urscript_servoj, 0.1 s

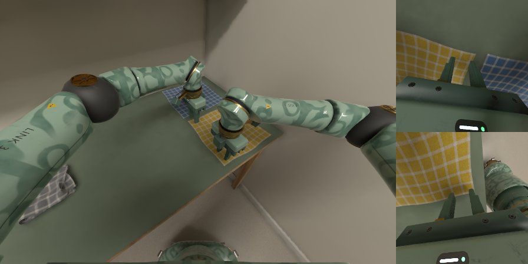R joints 91 30 -86 114 -137 112 103, 442 -92 839, -1 0 -100, -83 -55 1, 31. L joints 102 -1 -102 47 -111 97 -38, 625 18 838, -2 -1 -100, 83 56 -2, 31. Torso joints 225. Base. Head 0 50. Camera 194 0 1253, 64 0 -77, 0 -100 0
servoj([1.5873, 0.5299, -1.5068, 1.9876, -2.3879, 1.9576, 1.7969]) # right
rq_move(183) # right
servoj([1.7843, -0.0089, -1.7840, 0.8277, -1.9296, 1.6865, -0.6638]) # left
rq_move(182) # left
set_torso([0.225])
set_base([0.000, 0.000, 0.0000])
set_head([0.0003, 0.8743])

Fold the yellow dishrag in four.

servoj([1.5639, 0.5260, -1.5218, 1.9753, -2.4104, 1.9306, 1.7956]) # right
servoj([1.7550, -0.0296, -1.7880, 0.7823, -1.9326, 1.6618, -0.6733]) # left
set_base([0.000, 0.000, -0.0001])
